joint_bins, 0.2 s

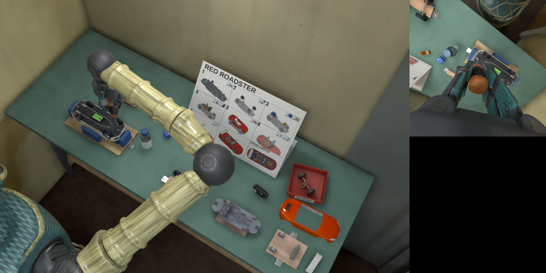R joints 119 31 83 110 117 88 -115, 615 8 1011, -1 2 -100, -21 98 2, 28. Torso joints 459. Camera -39 -687 2355, 45 22 -87, 47 -88 1

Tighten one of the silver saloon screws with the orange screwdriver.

127 128 127 130 126 126 130 44 128
